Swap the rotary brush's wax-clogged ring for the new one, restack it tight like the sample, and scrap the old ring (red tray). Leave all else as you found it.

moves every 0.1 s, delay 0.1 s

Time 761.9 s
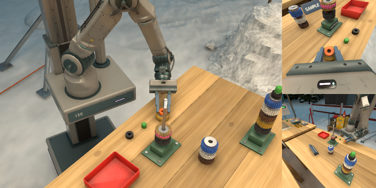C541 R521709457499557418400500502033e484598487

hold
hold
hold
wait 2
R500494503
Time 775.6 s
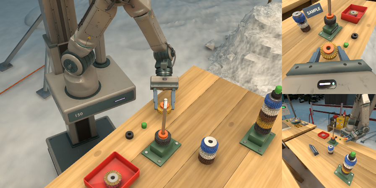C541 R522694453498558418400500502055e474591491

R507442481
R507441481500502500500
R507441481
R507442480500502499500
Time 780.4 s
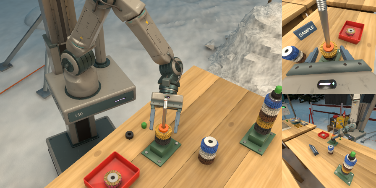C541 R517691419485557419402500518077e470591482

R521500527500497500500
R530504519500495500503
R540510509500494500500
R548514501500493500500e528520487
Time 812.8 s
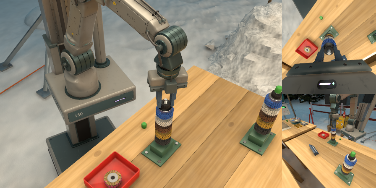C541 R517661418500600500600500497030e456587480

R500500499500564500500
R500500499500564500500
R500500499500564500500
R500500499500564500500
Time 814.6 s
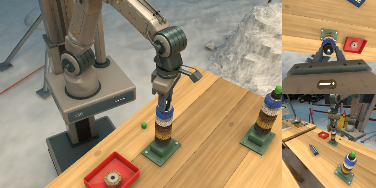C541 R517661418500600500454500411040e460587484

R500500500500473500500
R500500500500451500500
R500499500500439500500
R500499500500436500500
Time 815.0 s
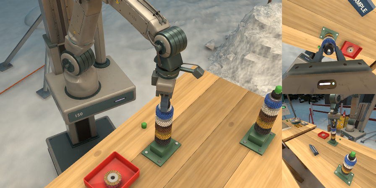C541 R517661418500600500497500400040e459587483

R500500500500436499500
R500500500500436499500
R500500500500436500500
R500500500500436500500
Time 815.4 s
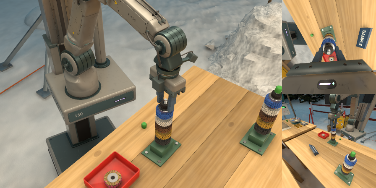C541 R517660418500600500583500444040e457587481

R500500500500436500500
R500500500500436500500
R500500500500436500500
R500500500500436500500
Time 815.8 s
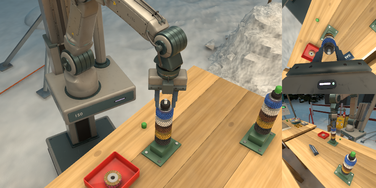C541 R517661418500600500598500518040e456587480

R500500500500436499500
R500499500500436499500
R500500500500436500500
R500500500500436500500
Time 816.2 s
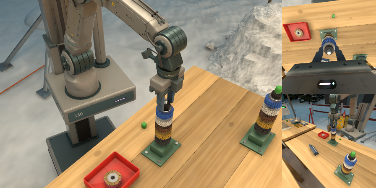C541 R517660417500600500548500588040e454587478

R500500500500436500500
R500500500500436499500
R500500500500436499500
R500500500499436499500
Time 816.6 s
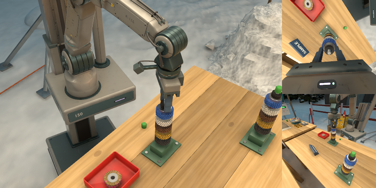C541 R517661418500600500452500588040e453587476

R499500500499436500500
R499500500500436500500
R500500500500436500500
R500500500500439499500
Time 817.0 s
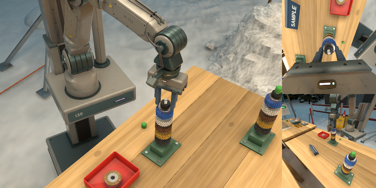C541 R517661418500600500404500528040e451587474

R500500501500449500500
R500500500500462500460
R500500499500479500500
hold
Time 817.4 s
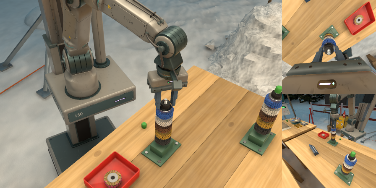C541 R517661418500600500407500465031e450588473

hold
R500499500500506500500
R500499500500527500500
R500500500500549500500
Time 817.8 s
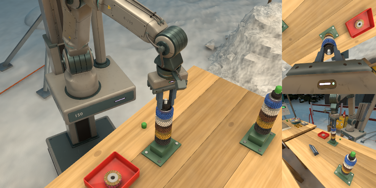C541 R517661418500600500403500475030e450587473

R500500500500561500500
R500500500500564500500
R500500500500564500500
R500500500500564500500
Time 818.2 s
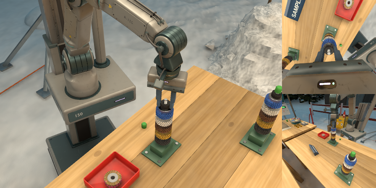C541 R517661418500600500413500549030e452587475

R500500500500564500500
R500500500500564501500
R500500500500564501500
R500500499501564500500
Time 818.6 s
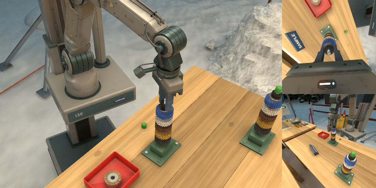C541 R517661418500600500482500598030e453587477

R500500499501564500500
R500500499501564500500
R500500499501564500500
R500500499501564500500
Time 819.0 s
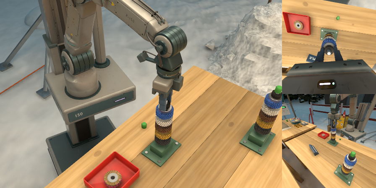C541 R517661418500600500565500576030e455587479

R500500499501564500500
R500500499500564500500
R500500499500565500500
R500500499500565500500
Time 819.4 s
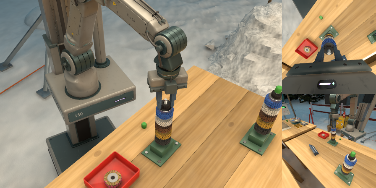C541 R517661418500600500600500497030e457587481

R500500499500564500500
R500500499501564500500
R500500499501564500500
R500500499501564501500
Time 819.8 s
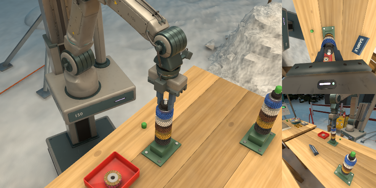C541 R517661418501600500560499420030e458587482

R500500499501564501500
R500500499501562501500
R500500499501552500500
R500500499501538500500
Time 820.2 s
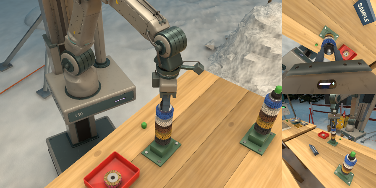C541 R517661418500600500478500402030e460587484

R500500499500521500500
hold
hold
R500500499500500500510
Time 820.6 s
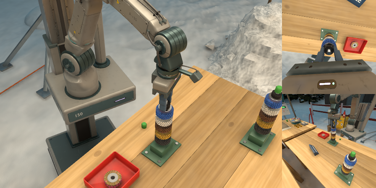C541 R517661418500600500454500411030e460587484

hold
R500500500501499500500
R500500501500484500500
R500500500500461500500
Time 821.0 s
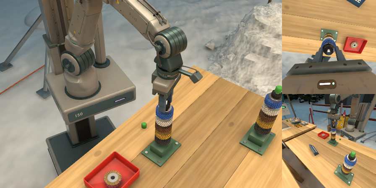C541 R517661418500600500455500411040e460587484

R500500500500444500500
R499500500500438500500
R500500500500438499500
R500499500500438499500
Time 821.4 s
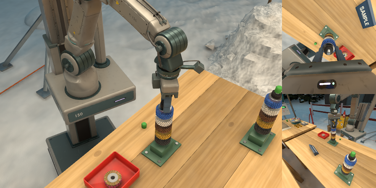C541 R517661418500600500539500408040e459587482

R500499499500438500500
R499500500500437500500
R499500500500437500500
R500500500500438499500
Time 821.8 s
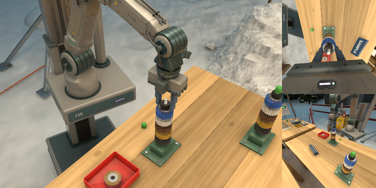C541 R517661418500600500592500460040e457587481

R500500500500438499500
R500500500500438500500
R500500500499437500500
R500500500500437500500
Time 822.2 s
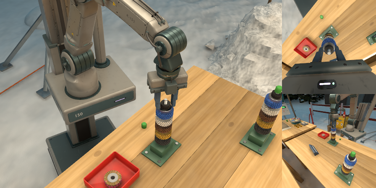C541 R517661417500600500590500544040e455587479

R500500500500438500500
R500500500500438500500
R500500500500438499500
R499499500500438499500
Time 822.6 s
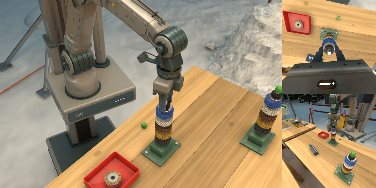C541 R517661418500600500525500597040e454587477

R500500500500438500500
R500500501499437500500
R500500500500437500500
R499499500500438500500
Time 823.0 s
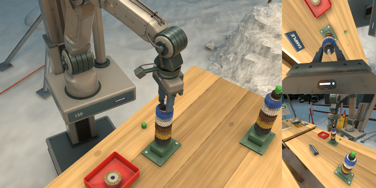C541 R517661418500600500442500581040e452587476

R500500500500438500500
R500500500500438499500
R500500500500437499500
R500500500500438499500
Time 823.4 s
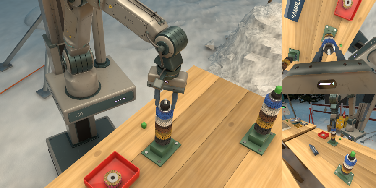C541 R517661418500600500400500509040e450587474

R500500500500450500500
R500500500500469500460
R500500500500486500500
hold
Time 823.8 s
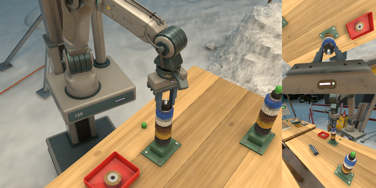C541 R517661418500600500413500451031e449588472

R500500500500499500500
hold
R500500500500513500500
R500500500500532500500
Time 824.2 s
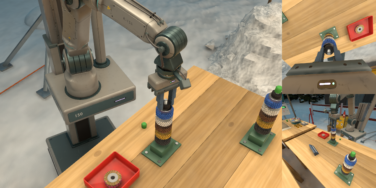C541 R517661418500600500413500450031e449588472

R500500500500549500500
R500500500500559500500
R500500500500563500500
R500500500500564501500
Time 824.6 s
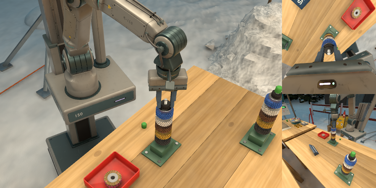C541 R517661418500600500401500517031e451587474

R500500500500564501500
R500500500500564501500
R500500500501564501500
R500500500501564500500
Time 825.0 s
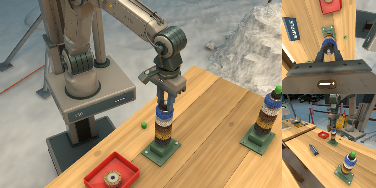C541 R517661418500600499451501587031e453587477

R500500500501564500500
R500500500501564500500
R501500499501564500500
R501500499501564500500
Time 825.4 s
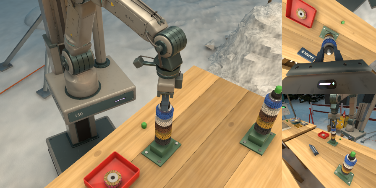C541 R517661418500600499537501593031e454587478

R501500499501564500500
R501500499501564500500
R500500499501564500500
R500500499500564500500
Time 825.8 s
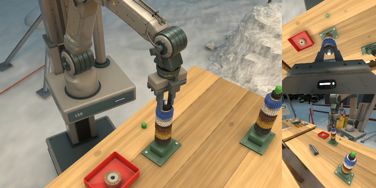C541 R517661418500600500595500530031e456587480

R500500499500559500500
R500500499500552500500
R500500499500546500500
R500500499500543500500
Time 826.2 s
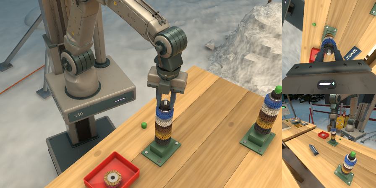C541 R517661418500600500585500447031e457587481

R500500499500543500500
R500500499500543500500
R500500499500543500500
R500500499500543500500
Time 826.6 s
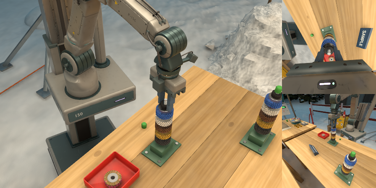C541 R517661418500600500547500412031e458587482

R500501499501543500500
R500501499501544500500
R500501499500537500500
R500500500500495500500
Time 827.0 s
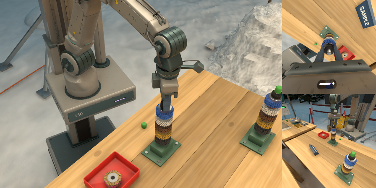C541 R517661418500600500486500401031e460587483

hold
hold
hold
hold
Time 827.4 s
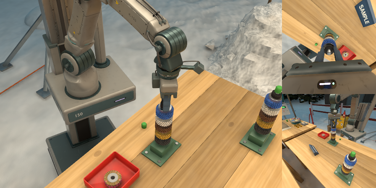C541 R517661418500600500503500400030e459587483

R500500500500499500514
hold
R500500500500500500500
hold
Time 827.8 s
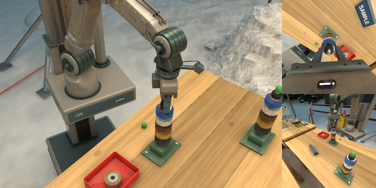C541 R517661418500600500503500400044e459587483

hold
R500494500
R500487500
R499477500
R498472502500498500500
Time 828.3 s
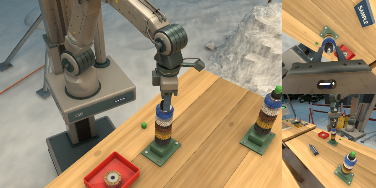C541 R517655418500600500503500400044e459586483

R494474508500495500500
R488480516500491500500
R481485525500485500500
R476490530500480500500
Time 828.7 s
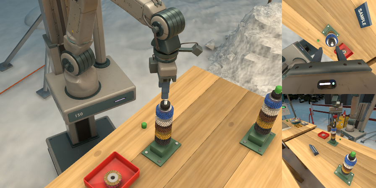C541 R512648423500600500515500401044e452584488

R476500531500478500500
R479511528500477500500
R483527525500475500500
R485540524500473500500
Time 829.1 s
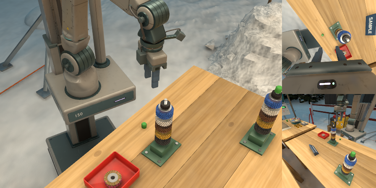C541 R504651435501600500546499411044e441581497

R486550525500470501500
R486555524500469501500
R490559519500472500500
R496561512501476500500
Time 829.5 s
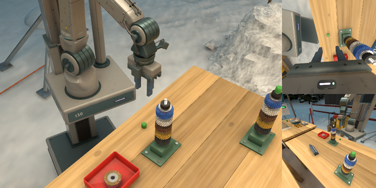C541 R499673445500600500578500437044e439580499

R502562506501480500500
R504562502500483500500
R504556500500486499500
R504547500500488499500
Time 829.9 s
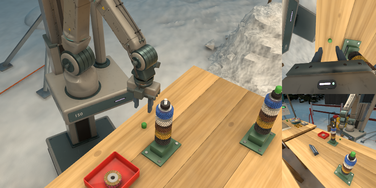C541 R500698446500600500591500459044e450583491

R503532499500492500500
R502520500499495500500
R501509500
R500503500500499500500
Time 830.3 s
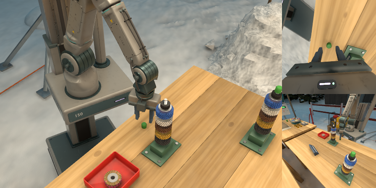C541 R501708446500600500594500467044e456585487

hold
hold
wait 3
R500504500
R500509500500500500493
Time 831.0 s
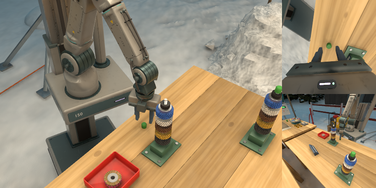C541 R501708446500600500594500467044e457585486

R500516500
R500520500500500500496
R500517500
R500512500
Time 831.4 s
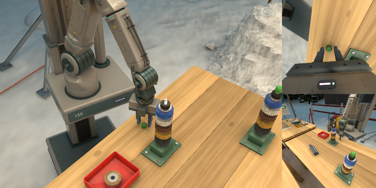C541 R501715446499600500595501467033e461587483

R500506500
hold
hold
R500500500500500499467
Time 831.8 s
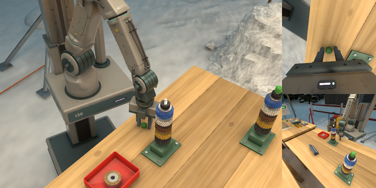C541 R501717446500600500595501467033e462588482

hold
hold
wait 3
R499493500
R500485499
